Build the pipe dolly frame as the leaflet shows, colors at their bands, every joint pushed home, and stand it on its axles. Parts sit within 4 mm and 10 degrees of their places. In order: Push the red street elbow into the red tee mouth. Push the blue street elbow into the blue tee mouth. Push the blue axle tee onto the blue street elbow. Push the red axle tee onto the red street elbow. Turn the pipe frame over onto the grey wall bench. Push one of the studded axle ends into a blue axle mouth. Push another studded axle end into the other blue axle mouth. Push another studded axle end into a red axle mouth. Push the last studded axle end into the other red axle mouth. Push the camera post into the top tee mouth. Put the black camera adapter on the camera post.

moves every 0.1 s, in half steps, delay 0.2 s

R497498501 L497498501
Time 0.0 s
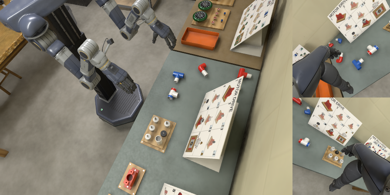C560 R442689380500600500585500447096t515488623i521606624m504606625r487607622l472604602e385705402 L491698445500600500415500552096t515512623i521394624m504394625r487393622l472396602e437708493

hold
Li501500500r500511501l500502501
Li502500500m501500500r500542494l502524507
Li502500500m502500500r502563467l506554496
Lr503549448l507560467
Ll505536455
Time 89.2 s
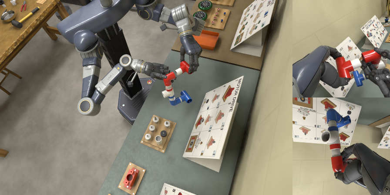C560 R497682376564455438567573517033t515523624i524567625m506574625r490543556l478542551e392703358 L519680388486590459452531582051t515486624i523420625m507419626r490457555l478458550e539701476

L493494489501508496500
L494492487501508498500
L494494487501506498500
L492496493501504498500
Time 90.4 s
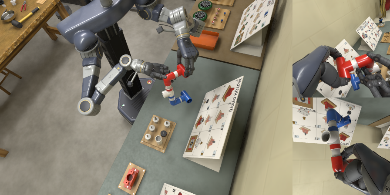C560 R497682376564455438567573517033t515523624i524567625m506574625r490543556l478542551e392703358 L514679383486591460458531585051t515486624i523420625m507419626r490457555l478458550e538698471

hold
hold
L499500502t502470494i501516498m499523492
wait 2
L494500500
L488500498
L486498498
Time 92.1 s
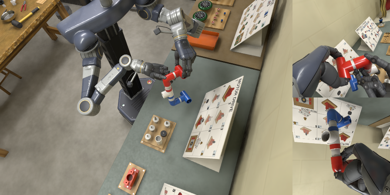C560 R496682376564455438566573516033t516522624i524566625m506573625r490543556l478542551e392703358 L511679382486591460457531585052t515486624i524420625m507419626r490457555l478458550e537698469

L506498506
L504498506
hold
hold
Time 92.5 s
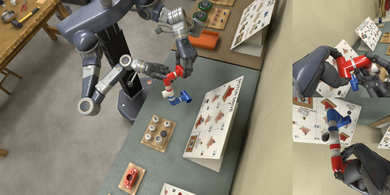C560 R497682376565455438566573517033t515522624i524566625m506574625r490543556l478542551e392703358 L513679383485591460458531586051t516486624i524421625m508419626r490457555l478458550e538698470

Lt502477497i499512499m498518495
Lt501492500i500504500m499506499
Lt500501500i500499500m500499500
Lt500502500i500498500m500498500
Lt499503500i500498500m500496500
Lt500503500i500497500m500495500
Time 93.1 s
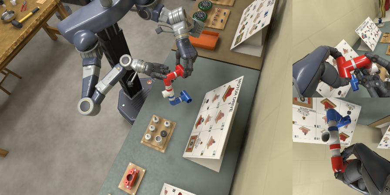C560 R497682376565455438566573517033t514522624i524566625m506574625r490543556l478542551e392703358 L513679383486591460458531586056t517489624i524418625m508418626r490457555l478458550e538698471

Lt499512500i500488500m499487499r500502504l500501503
Lt499517500i499487500m498480498r500501504
Lt499513500i499489500m498486499r500502507l501502506
Li500494500m499496500r500501504l501501503
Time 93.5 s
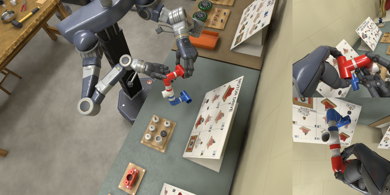C560 R497682376564455438566573517033t514522624i524566625m506574625r490543556l478542551e392703358 L513679383486591460458531585081t516501624i524406626m508404625r490459558l478459553e538698471

hold
Lr500500502l500500502
hold
Lr500500502
Lr500500502l501500502
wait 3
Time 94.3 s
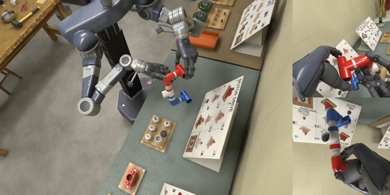C560 R497682376565455438566573517033t514522624i524566625m506574625r490543556l478542551e392703358 L513679383486591460458531585092t515507624i524400626m507400625r490460566l479461559e538698471

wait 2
L499496504
L503478511e507482504
L504456520
L507426525
L507402525
L503390518
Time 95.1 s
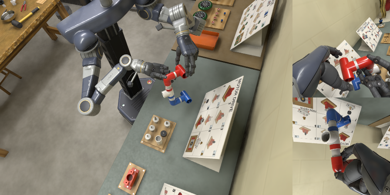C560 R497682376565455438566573517033t514522624i524566625m506574625r490543556l478542551e392703358 L514672385486591460458531585092t515507624i524400626m507400625r490460566l479461559e539691470

R499498504e501500498 L499394508e497412482
R506504521492494498500e506504502 L499416504
R514512540482488496500 L499442504
R521522559468480494500 L499470504
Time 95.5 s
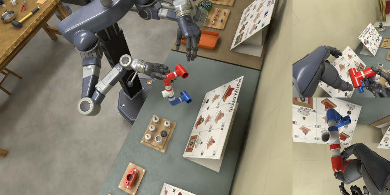C560 R497682377565455439567573516033t514522624i524566625m506574625r490543556l478542551e393703358 L515649388486591460458531585092t515507624i524400626m507400625r490460566l479461559e539673467

R525526571457472490500
R527528574451466490500 L499498502
R525526571447462489500
R523524566443462488500
